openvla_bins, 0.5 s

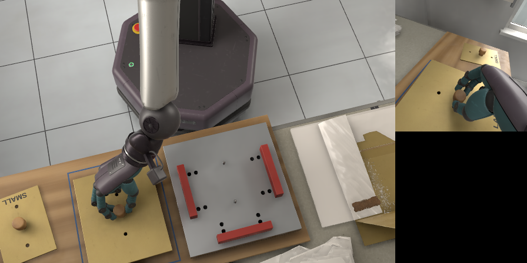R -158 161 1061, 9 72 68, -97 22 -10, 17, tips 16 35 124, 24 67 125, 3 66 123, -10 40 66, -22 39 60. Camera 1094, 0 -39 -92

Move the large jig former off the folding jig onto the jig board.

129 133 137 137 126 132 6 128 128 128 128 128 128 128 128 128 128 128 128 128 128 128
